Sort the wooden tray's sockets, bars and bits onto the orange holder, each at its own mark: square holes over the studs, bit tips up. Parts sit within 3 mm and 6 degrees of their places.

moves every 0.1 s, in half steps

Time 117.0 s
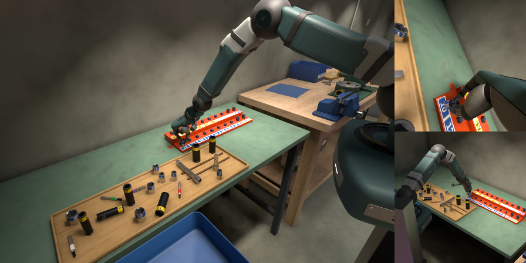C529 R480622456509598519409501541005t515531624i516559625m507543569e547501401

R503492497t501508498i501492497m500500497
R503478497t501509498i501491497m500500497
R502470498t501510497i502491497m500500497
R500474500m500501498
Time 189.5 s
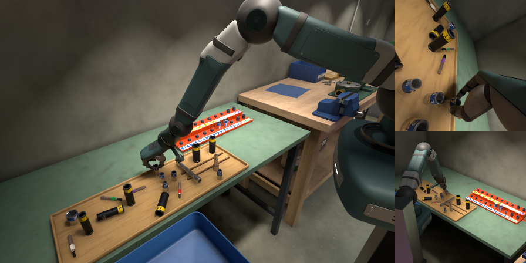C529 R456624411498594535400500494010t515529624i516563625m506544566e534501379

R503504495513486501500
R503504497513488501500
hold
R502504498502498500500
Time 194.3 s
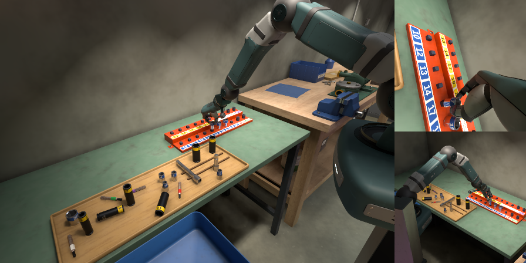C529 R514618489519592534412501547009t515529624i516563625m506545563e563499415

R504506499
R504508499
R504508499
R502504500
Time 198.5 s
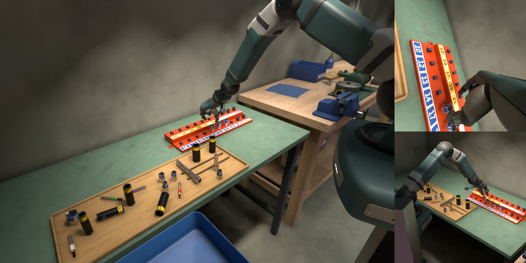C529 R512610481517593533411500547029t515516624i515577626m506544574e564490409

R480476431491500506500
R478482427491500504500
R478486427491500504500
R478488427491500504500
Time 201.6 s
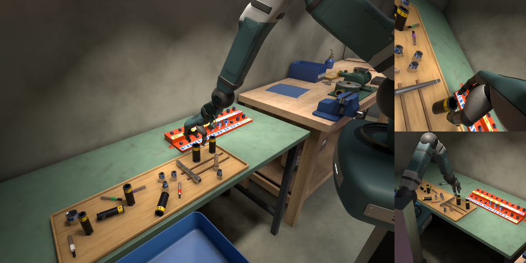C529 R495610432507599512410500544029t515516624i515577626m506544574e555480390

R500488500497504503500t501507500i501492499m500500498
R502496500497506503500t500502500i500497500m500499500
R502510500497506503500t500499500i500502500m500500501
R502524500496506501500
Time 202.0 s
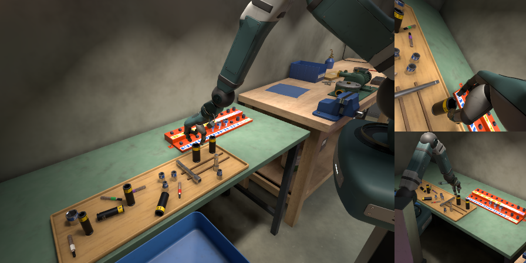C529 R495609432505599510412500547023t515520624i516573625m506543574e555480390

R502530500
R502526500
R502518500
hold
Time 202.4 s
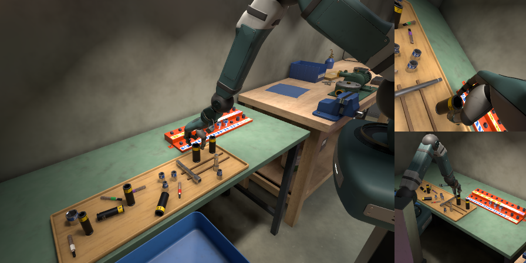C529 R495615432506599509412501548026t515518624i516575625m506544574e553483392

hold
hold
Rt500505500i500496500
hold
Rt500505500i500496500
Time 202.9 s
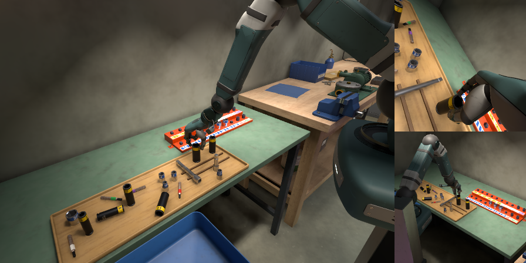C529 R495615432505599509412501548022t515521624i516572625m506544574e553483392

Rt500504500i500496500
Rt500504500
Rt500499500i500499500
Rt500503499i500497499m500500499
Rt500507498i500494498m500500497
Rt501509498i501493498
Ri501493499m500500497
Rm500500497
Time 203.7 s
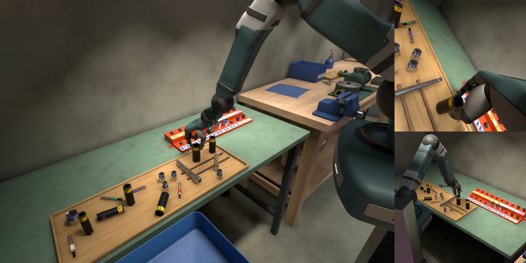C529 R495615432505599509412501548017t515525624i516569625m506544571e553483392

Rm500500497
Rm500500497
R502500498502498500500
R502502498506490499500m500500497
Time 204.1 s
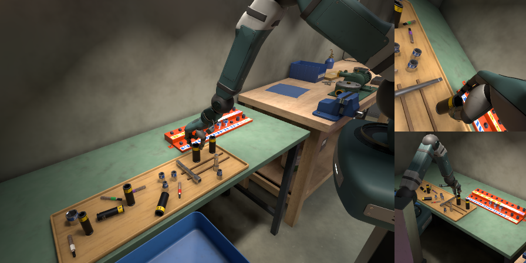C529 R495615432505599509412500548017t515525624i516569625m506544568e553483392

R502504498511484495500
R501504496513480493500m500500497
R501504496515478493500
R501504496515478495500
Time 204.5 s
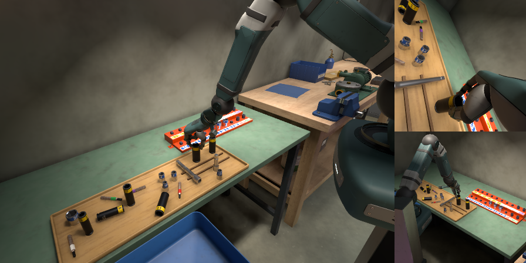C529 R495615432507598519407500536017t516525624i516569625m506544564e552484391

R503504495515480495500t499507499m500501498
R503506495510486498500
hold
hold
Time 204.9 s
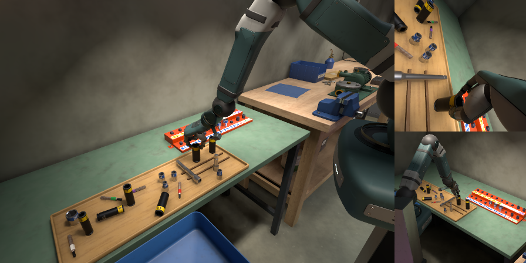C529 R495615431507596527404500526017t515525624i516569625m506545562e552484391

R502504500
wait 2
R502486500500500500500t501511497i501489497m500500501
R503466503t501514497i502486497
R505452521500504500500t501515496i502485496
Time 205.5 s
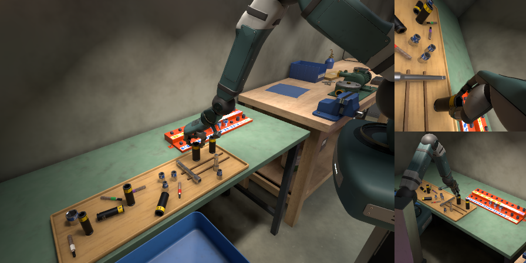C529 R495613432507596527403500526016t515525624i516569625m506545563e553482390

R511450541498510500500
R515458558498514500500m500500499
R516468570498514500500
R517476576500514500500
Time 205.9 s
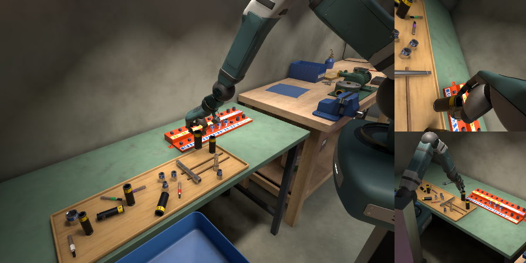C529 R497605441509596525406500533016t515526624i516569625m506545563e558478392

R519480578500514500500
R521482577500514500500
R521484577500514502500
R521484583500516502500
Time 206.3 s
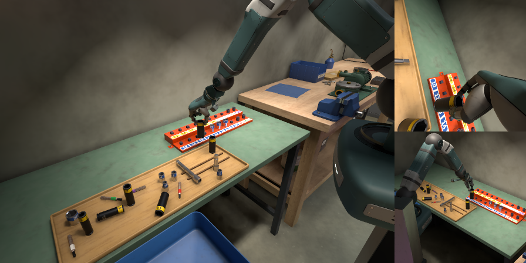C529 R500601459512596523410500544016t515526624i516569625m507545562e562480397

R522484589498516500500
R523484593498516500500
R525486593500514502500
R523486583500512502500
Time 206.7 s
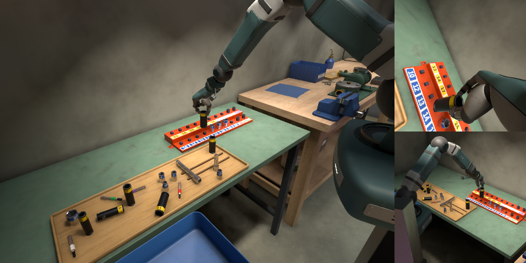C529 R504598478514597521416501554016t515526624i516569625m507545562e564484404

R521488573500512502500
R520490569500510502500
R520492569500510500500
R519494567500510500500
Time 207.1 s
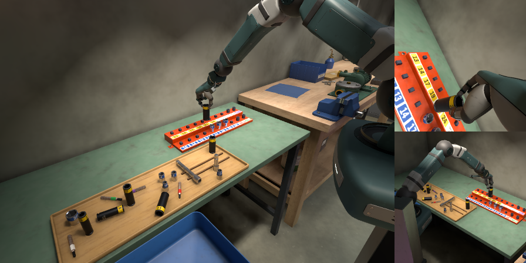C529 R508596493515597519421501561016t515526624i516569625m507545562e566490411

R519496567500510502500
R517500568500508502500
R517506566500508502500
R516518552500506502500
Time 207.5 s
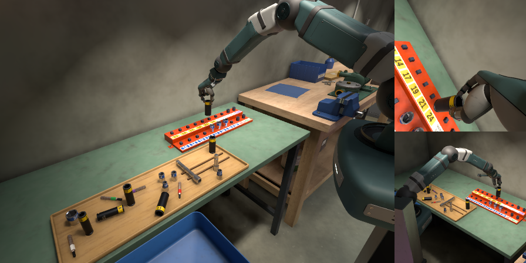C529 R510597508516597517425501566016t515526624i516569625m507545562e567499417

R514528536500504502500
R510528518
R505520505
R504508499
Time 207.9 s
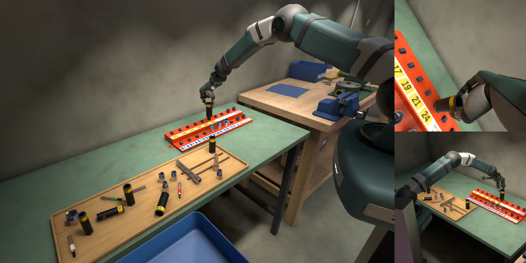C529 R512603513516597516426501568016t515526624i516569625m507545562e567506420

hold
hold
hold
R503498497500500500500
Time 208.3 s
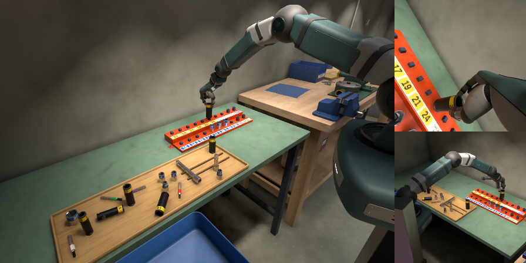C529 R512603513516597517426500568016t515526624i516569625m507545562e567506420

hold
hold
hold
hold
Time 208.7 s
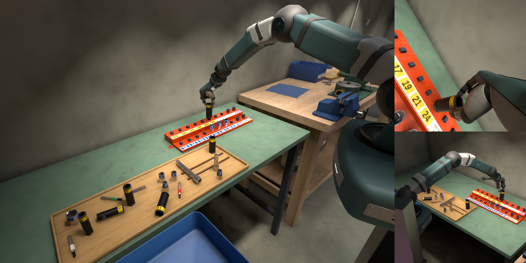C529 R512603513516597517426501568016t515526624i516569625m507545562e566506420

hold
R504496499
Rt502514497
hold
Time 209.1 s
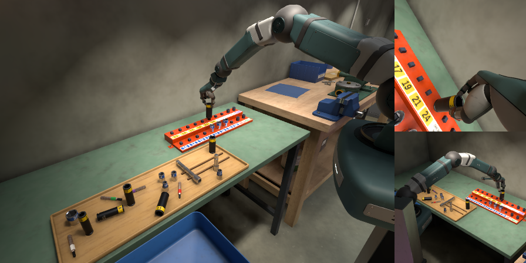C529 R512603513516597517426501568016t515526624i516569625m507545562e567506421

hold
hold
hold
hold
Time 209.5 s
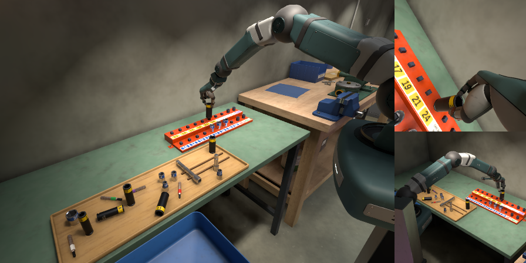C529 R512603513516597517426501568016t516526624i516569625m507545562e567506421

R503502497504494499500t501513497i501487497
R503506495507490496500t501512497i501488497
R503510495
R503508497t500511497i501489497
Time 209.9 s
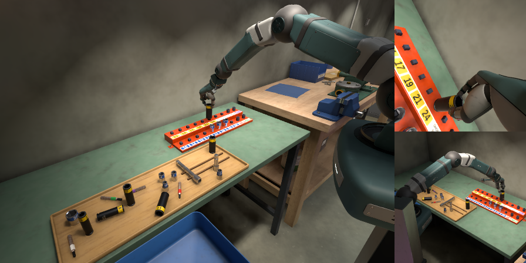C529 R512604513517596520424500565016t516526624i516569625m507545562e566506420

R504504499t500511498
R505502497500498500500t500510498
Ri501490498
hold
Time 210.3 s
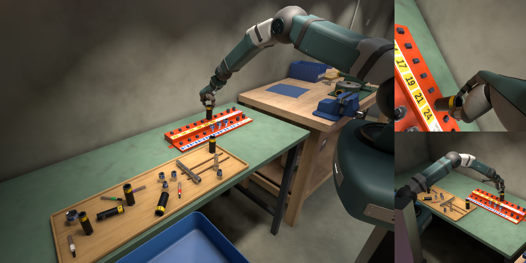C529 R512606512517596521423500564017t516525624i516568625m507545562e566507421

R504496499500500500500
hold
hold
hold
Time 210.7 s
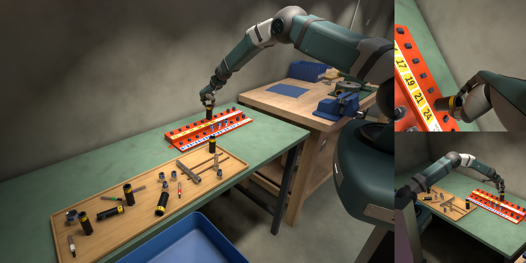C529 R512606512518596521423500564017t516525624i515569625m507545562e566507421

R504504499t500509498
R502508500i501491498
R502508500
R502504500t499509498
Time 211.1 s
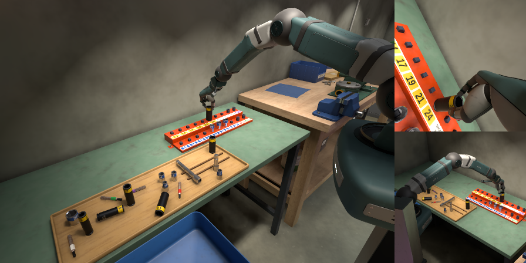C529 R512607513518596520423500564017t516525624i515569625m507545562e566508421

R504502499
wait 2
R504502499t500504499i500496499
Rt501500500i500499500
Rt500498500i500502500
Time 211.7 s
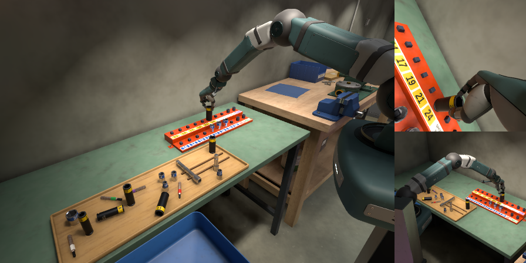C529 R512608513518596521423500564018t516524624i515569625m507545562e566509421

Rt500496500i500504500
Rt500494500i500506500m500499503
Rt500495500i500505500m500499506
Ri500502500
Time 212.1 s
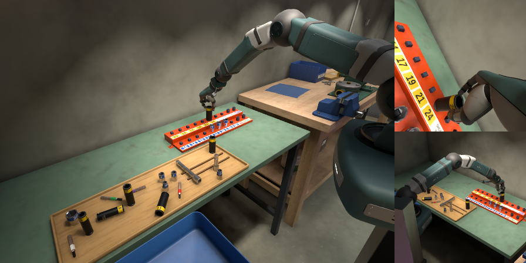C529 R512608513518596520423500564026t516519624i515575625m507544565e566509421

Rm500500506
Rm500500506
hold
R503488497m500500503
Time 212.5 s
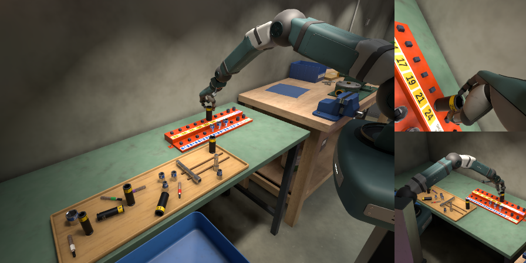C529 R512608513518596521423500564027t515518624i515576625m506544573e566509421

R503470497
R503456487500498500500
R505454466502496500500
R504462444504492499500
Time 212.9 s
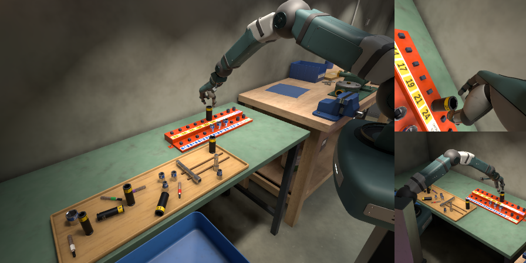C529 R512600510517596521422500563027t515518624i515576625m506544574e567501418

R505476431503490497500
R504490425502488498500
R504496425502488498500
R504500425503488497500
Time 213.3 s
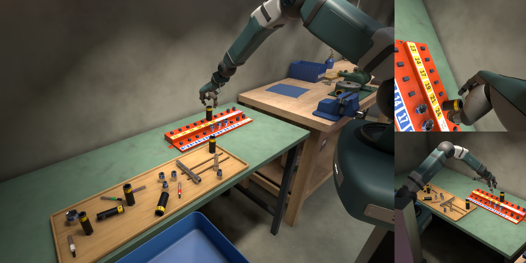C529 R512597495517595526418500557027t516518624i515576625m506544574e567489411

R503502423503488497500
R503504421502488498500
R503506421502488498500
R502508420503486497500
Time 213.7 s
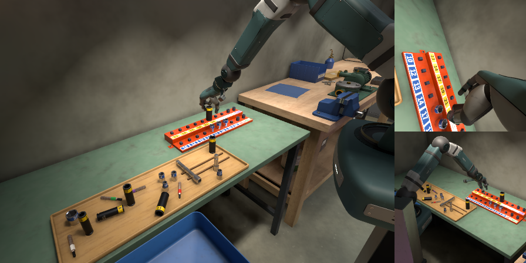C529 R512598479516594529413500549027t516518624i515576625m506544574e567482404

R502508418503486497500
R502510418503486497500
R502512420503484497500
R502516420504484499500
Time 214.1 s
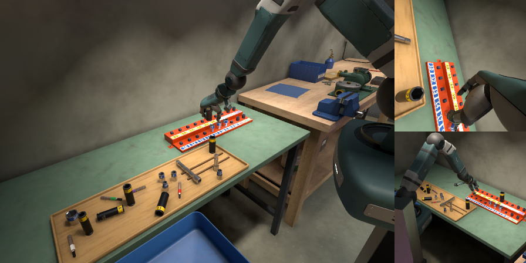C529 R513600462514593534408500539027t516518624i515576625m506544574e567477398

R502522420504484499500
R503528430504486499500
R502536446502490498500
R500536465500494498500
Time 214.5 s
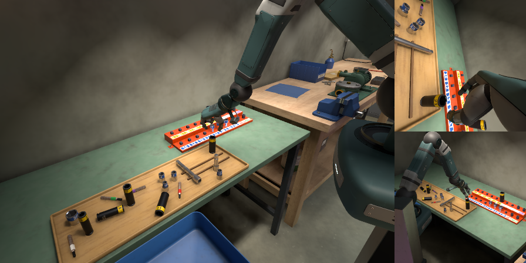C529 R513605448512592538405500530027t516518624i515576625m506544574e563476395

R500530484500496500500
R501520494
hold
R502502500
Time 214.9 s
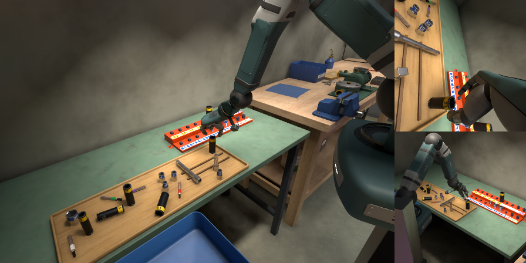C529 R513610446511592538404500528027t516518624i515576625m506544574e561479396

hold
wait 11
R502496500t500503500i500497500
R502490500t500507499i501493499m500500498
Rt500503500i500498500m499500500
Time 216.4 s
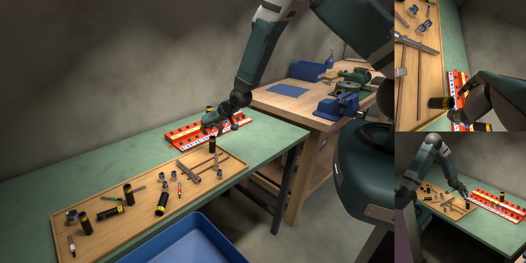C529 R512609446511592538404500528023t516521624i515572625m507544574e562478396

R502500500t499500500m500500501
R502508500
R502514502
R502520500t500499500i500501500
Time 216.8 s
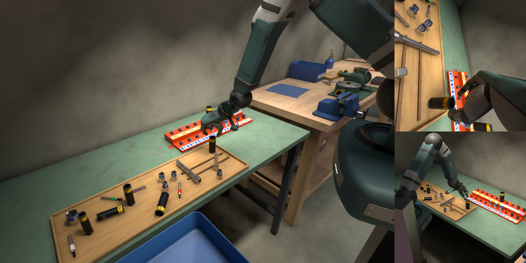C529 R512610446511592538404500528022t515521624i515573625m506544574e561479396

R504522499
R502520500
R502518500
hold
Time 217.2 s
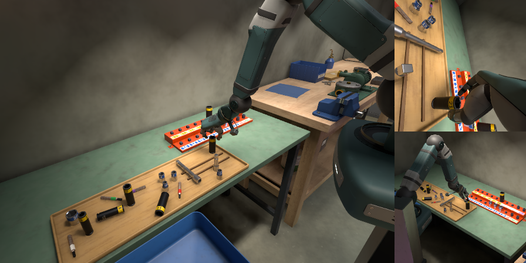C529 R512615446511592538404500528023t515520624i515574625m507544574e559483398

R504504499
hold
hold
Rt500505500i500495500
hold
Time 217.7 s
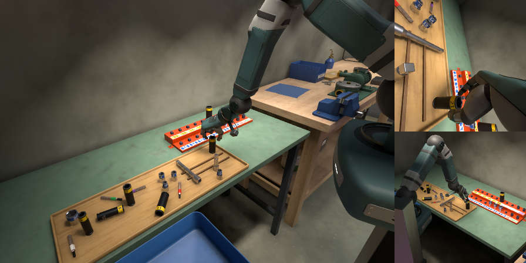C529 R513615446511592538404500528023t515520624i515573625m507544574e559483398

Ri500495500
Rt500504500i500495500
Rt500504500i500495500
Rt500501500i499500500
Rt500503499i500496499m500500499
Rt501506498i501493498m500500497
R502500500
Rt500507499i501492498m500500497
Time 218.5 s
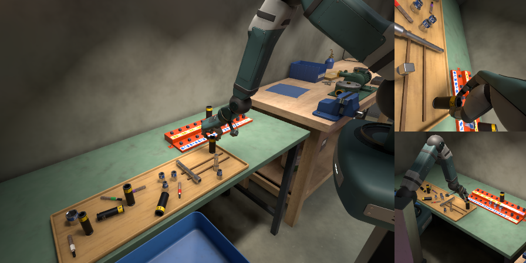C529 R513615446511592538404500528014t515526624i515567625m507544572e559483398

Rm500500497
Rm500500497
Rm500500497
R502500500498502500500
